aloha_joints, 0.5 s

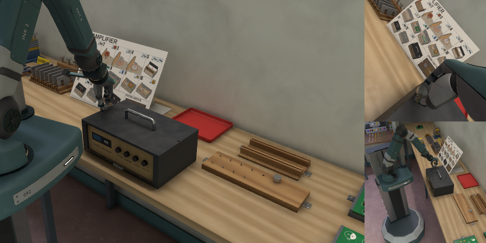R joints -96 27 123 -7 0, -10 505 141, 0 0 -100, -11 99 0, 9, tips 15 30 124, 16 64 126, 7 45 63. Torso joints 649. Base. Camera 664 -471 722, -32 82 -48, 92 39 5
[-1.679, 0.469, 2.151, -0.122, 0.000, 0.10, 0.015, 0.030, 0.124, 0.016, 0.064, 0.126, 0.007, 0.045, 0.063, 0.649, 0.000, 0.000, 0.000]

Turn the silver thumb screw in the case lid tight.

[-1.680, 0.468, 2.152, -0.121, 0.000, 0.09, -0.001, 0.032, 0.124, 0.030, 0.062, 0.126, 0.007, 0.044, 0.068, 0.649, 0.000, 0.000, 0.000]
